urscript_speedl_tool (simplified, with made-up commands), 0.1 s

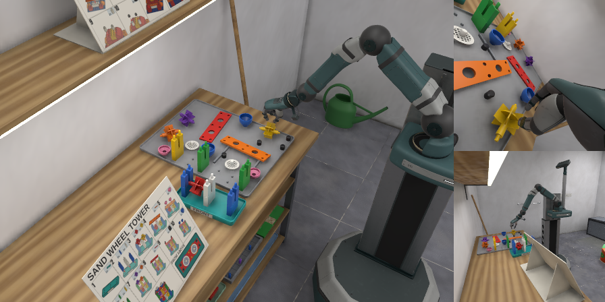R 225 1236 1618, -2 97 23, -93 -10 36, 8, tips 15 30 124, 15 63 125, 6 44 74. Base. Camera 1332, 2 66 75, 100 -3 0

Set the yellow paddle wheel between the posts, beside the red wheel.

speedl(in_tool([0.021, -0.008, 0.075, 0.00, -0.01, -0.03]), a=5)
rq_move(231)
set_thumb([0.000, 0.000, 0.000])
set_index([0.000, 0.000, 0.000])
set_middle([0.000, 0.000, 0.000])
set_base([0.000, 0.000, 0.00])
